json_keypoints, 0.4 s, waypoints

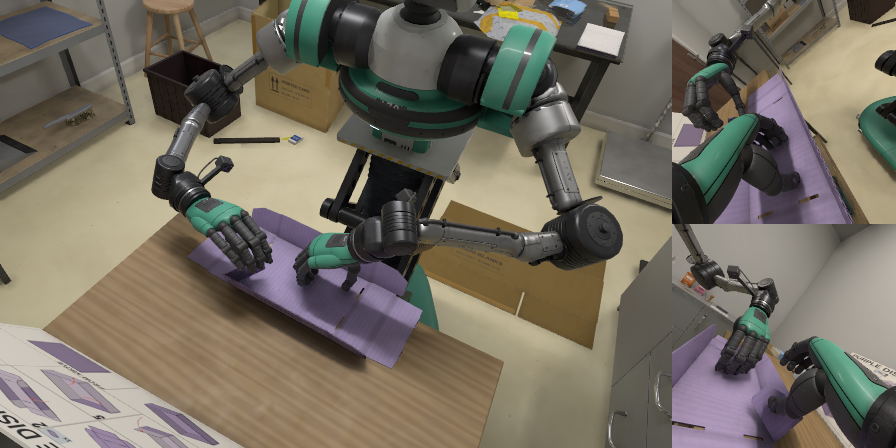R 505 -68 72, 17 70 -70, 17 67 72, 50, tips 15 14 124, 21 79 125, 4 79 125, -12 80 122, -28 82 109. L 432 41 16, 1 0 -100, -4 100 0, 50, tips 15 -14 124, 21 -79 125, 4 -79 125, -12 -80 122, -27 -82 109. Base. Camera 922 256 688, -65 -28 -71, -47 88 8
{"right": {"points": [484.6, -151.3, 155.1, 499.0, -91.3, 46.3, 511.2, -43.9, 96.8], "thumb": [15.0, 13.7, 124.4], "index": [20.9, 79.2, 125.0], "middle": [3.7, 78.9, 125.2], "ring": [-12.4, 79.8, 121.7], "little": [-27.5, 81.9, 109.2]}, "left": {"points": [431.3, 41.5, 136.1, 430.9, 76.1, 16.0, 434.0, 5.9, 16.3], "thumb": [15.1, -14.2, 124.0], "index": [21.0, -79.5, 125.2], "middle": [4.2, -79.4, 125.0], "ring": [-12.4, -80.1, 121.6], "little": [-27.3, -82.1, 109.5]}, "base": [0.0, 0.0, 0.000]}

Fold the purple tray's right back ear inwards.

{"right": {"points": [478.8, -196.3, 178.4, 493.1, -136.0, 69.9, 505.4, -89.0, 120.1], "thumb": [15.1, 14.0, 124.4], "middle": [4.2, 79.2, 125.3], "ring": [-12.5, 79.7, 121.7], "little": [-27.5, 81.7, 109.3]}, "left": {"points": [431.7, 41.2, 129.0, 431.0, 76.1, 9.0, 434.0, 6.1, 9.0], "thumb": [13.5, -15.5, 124.0], "index": [21.5, -81.1, 125.7], "middle": [4.3, -79.1, 125.2], "ring": [-12.4, -79.7, 121.6], "little": [-27.3, -82.0, 109.5]}}
